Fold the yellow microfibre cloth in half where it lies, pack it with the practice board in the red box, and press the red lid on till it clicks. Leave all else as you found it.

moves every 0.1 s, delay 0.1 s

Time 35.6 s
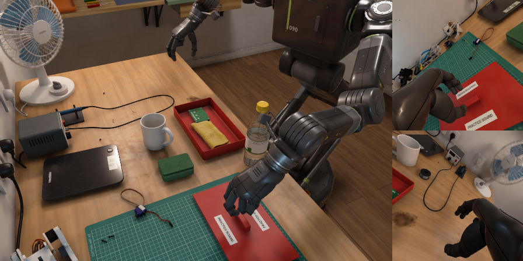C540 R488639525498600499408498460066t515506625i524587626m507587625r490540566l479539559e504595614 L527654358498600499592502540031t515476624i524430625m506431625r490460566l479461560e609624414

L502527501
L501526500
L502521500
L501514500
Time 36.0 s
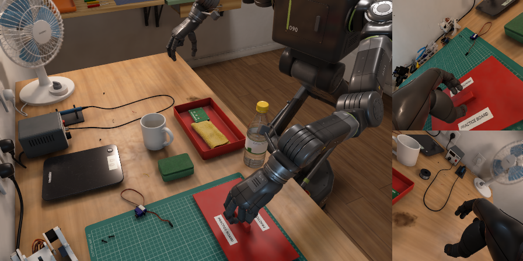C540 R488639525498600499408498460066t515506625i524587626m507587625r490540566l479539559e504596614 L527665358498600499592502540031t515476624i524430625m506431625r490460566l479461560e610628415

L501507501
hold
hold
hold
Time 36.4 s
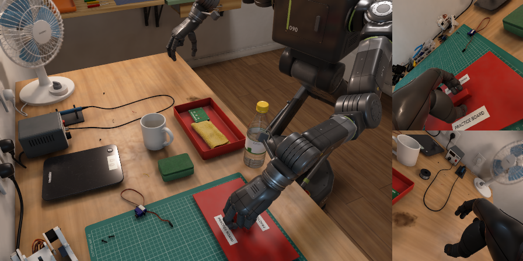C540 R488639525498600499408498460066t515506625i524587626m507587625r490540566l479539559e504595614 L527668358498600499592503540031t515476624i524430625m506431625r490460566l479461560e610629416

Lt500495500i500505500m500505500
hold
Li500505500m500505500
Lt500496500i500506500m500505500
Lt500496500i500505500m500505500
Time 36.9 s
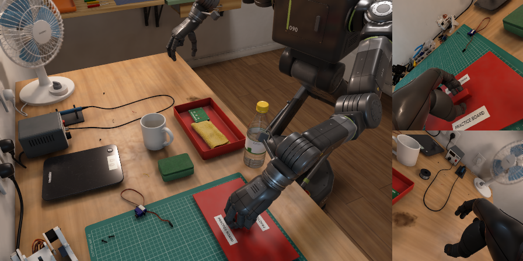C540 R488639525498600499408498460066t515506625i524587626m507587625r490540566l479539559e504595614 L527668358498600499592503540021t515472624i524435625m506436625r490460566l479461560e610629416

Lt500496500i500506500m500505500
Lt500496500i500506500m500505500
Lt499500500i500502500m500501500
Lt501490497i499504498m500504498r500499499l500500498
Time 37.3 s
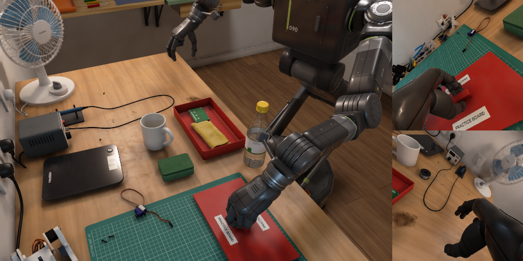C540 R488639525498600499408498460066t515506625i524587626m507587625r490540566l479539559e504595614 L527667358498600499592503540013t515469625i524441626m506441626r490460566l479461560e610629416

Lt502480493i498508496m500508495r500500497l501500497
Lt503474490i498512495m500511494
Lr500500497l501499497
Li498512496m499512495r500500497
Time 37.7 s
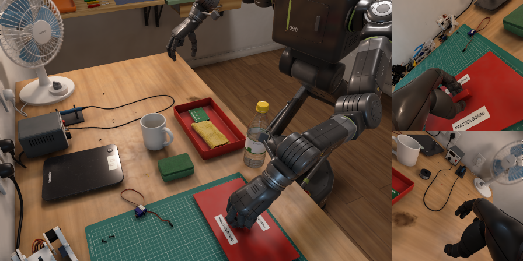C540 R488639525498600499408498460066t515506625i524587626m507587625r490540566l479539559e504596614 L527668358498600499592502540010t516467624i524441625m507441625r490460563l479461557e610629416

Lr500500497l501500498
L501494500r500500497l500500498
L501487500
L501479502i497512495r500500497l500500498
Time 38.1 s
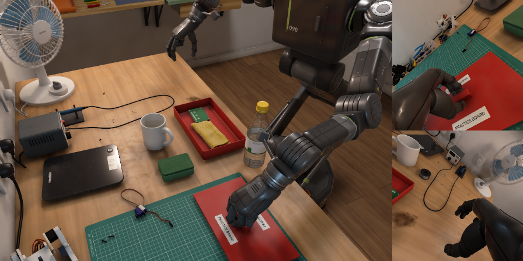C540 R488639525498600499408498460066t515506625i524587626m507587625r490540566l479539559e504596614 L527666358498600499592502540010t516467624i524441625m507441625r490460560l479460554e610628415

L500472506
L499471509r500499498l500499498
L499475509
L500484507
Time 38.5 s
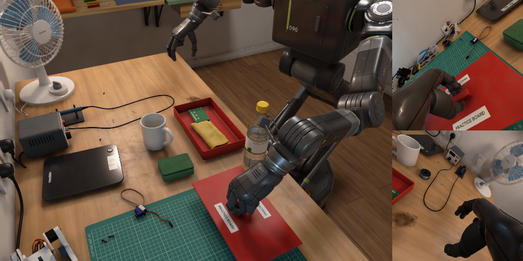C540 R488639525498600499408498460066t515506625i524587626m507587625r490540566l479539559e504595614 L527655361498600499592503540010t516467624i523441625m507442625r491459558l479460552e611627414

Lr499499499l500499499
L501497501
hold
Lr500499499
L501496501
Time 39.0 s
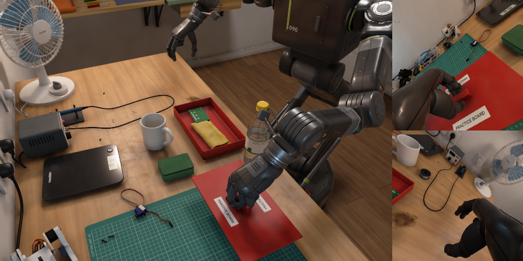C540 R488639525498600499408498460066t515506625i524587626m507587625r490540566l479539559e504595614 L526654361498600499591502540010t516467624i523441625m507442625r490459557l478459551e611626414

L500487503
L498476505
L497462508
L495453513
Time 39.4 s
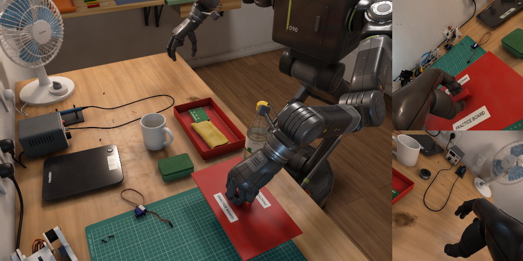C540 R488639525498600499408498460066t515506625i524587626m507587625r490540566l479539559e504595614 L526649362498600499592503540010t516467624i523441625m507442625r490458556l478459551e610625414

L492449520
L489454527
L485461535
L482470541
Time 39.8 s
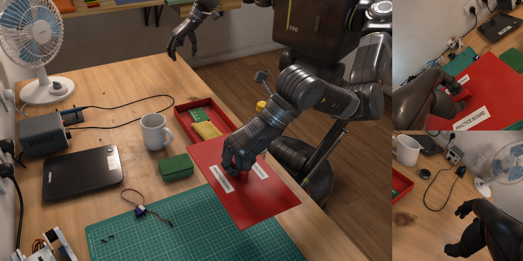C540 R488639525498600499408498460066t515506625i524587626m507587625r490540566l479539559e504595614 L522629372497600499592503540010t516467624i523441625m507442625r490458556l478459551e605618413

L480480547
L479489548499501500500
L478496551
L478498551e484505513
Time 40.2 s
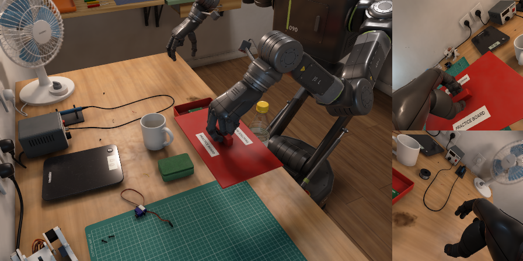C540 R488639525498600499408498460066t515506625i524587626m507587625r490540566l479539559e504596614 L513622391497600498592503540010t516467624i523441625m507442625r490458556l478459551e597619418

L479498550e488498507
L479498550e490490503
L479498550e487491508
L479498551500501501500e481496515
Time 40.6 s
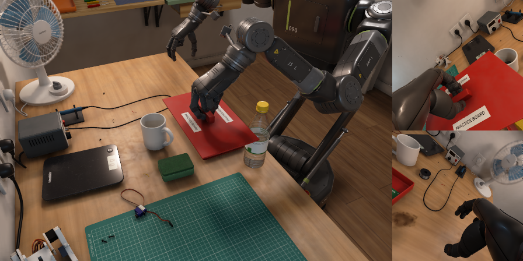C540 R487639525498600499408498460066t515506625i524587626m507587625r490540566l479539559e504596614 L504622411498600497592503540010t516467624i523441625m507442625r490458556l478459551e592617421

L479499552e477499521
L480501551
L487506551500501500500
L496515548e492505511
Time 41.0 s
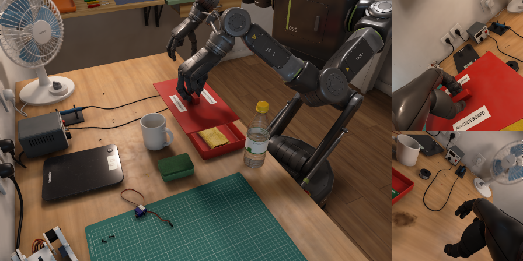C540 R487639525498600499408498460066t515506625i524587626m507587625r490540566l479539559e504596614 L495622433497600497592504539010t516467624i523441625m507442625r490458556l478459551e584617430

L510525540e505514502
L523532529e516520493
L530539521e524524489
L531541516e526525490
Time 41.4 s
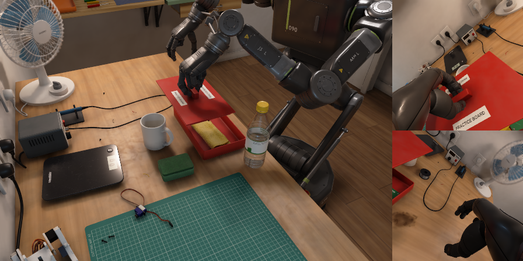C540 R487639525498600499408498460066t515506625i524587626m507587625r490540566l479539559e503596614 L498632447497600497592504538010t516467624i523441625m507442625r490458556l478459551e586622430

L524540511
L517538507
L509532503
L505525501
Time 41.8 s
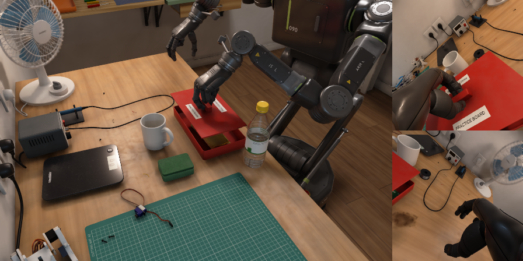C540 R488639525498600499409498460066t515506625i524587626m507587625r490540566l479539559e504596614 L508651452497600497592504538010t516467624i523441625m507442625r490458556l478459551e597634427

L502513500
Lt502476490i498511496r500499499
hold
hold
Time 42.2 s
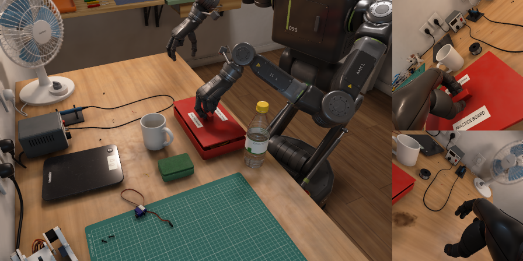C540 R488639525498600499408498460066t515506625i524587626m507587625r490540566l479539559e503596614 L509656452497600497592504538010t516467624i523441625m507442625r490457556l478459551e599636428

L501502500
L501506499
L501508499
L501506499
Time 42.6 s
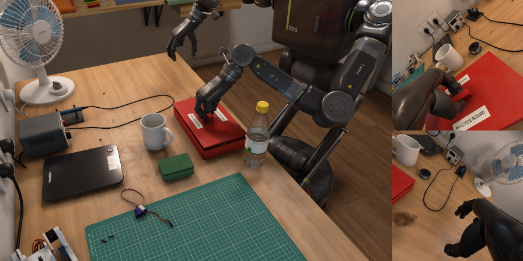C540 R488639525498600499408498460066t515506625i524587626m507587625r490540566l479539559e503596614 L509657452497600497592504538010t516467624i523441625m507441625r490457556l478459551e599637428

L501503500
hold
hold
L501502500
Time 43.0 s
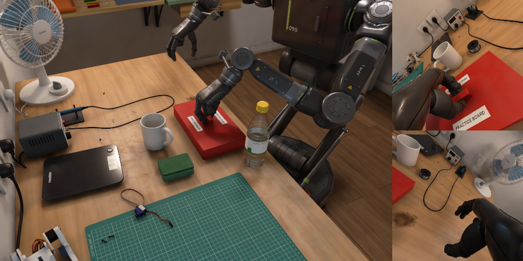C540 R488639525498600499408498460066t515506625i524587626m507587625r490540566l479539559e503596614 L509659452497600497592504538010t516467624i523441625m507441625r490457556l478459551e600638428

L501505500
L502508500
L502510500
L502511499
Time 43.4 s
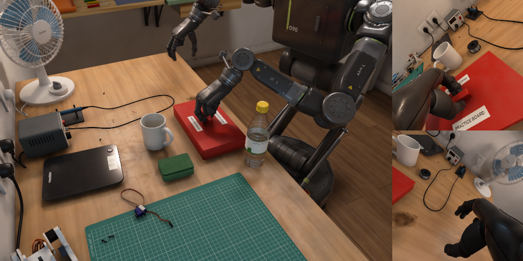C540 R488639525498600499408498460066t515506625i524587626m507587625r490540566l479539559e503596614 L509660452496600497592505538010t515466624i523441625m506442625r490457556l478459551e600638429

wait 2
Li498512496
hold
L501506499
L502501499
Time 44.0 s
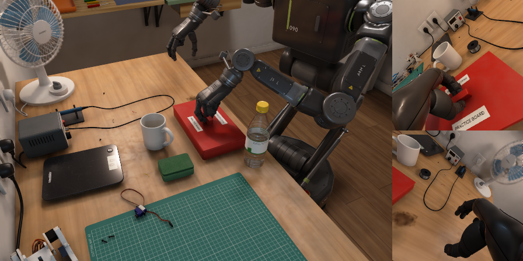C540 R488639525498600499408498460066t515506625i524587626m507587625r490540566l479539559e504596614 L509660452496600497592505538010t515467624i523441625m506442625r490457556l478459551e600638429

L502495499
L501490500
L501488500
hold
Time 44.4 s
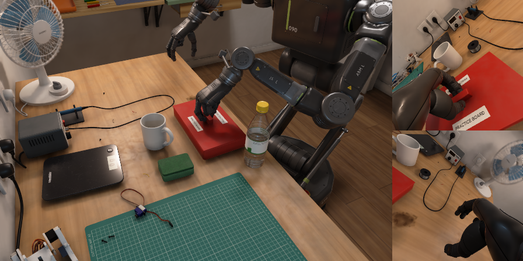C540 R487639525498600499408498460066t515506625i524587626m507587625r490540566l479539559e503596614 L509658452497600498592503538010t515467624i523441626m506441625r490457556l478459551e599637428

hold
hold
hold
hold
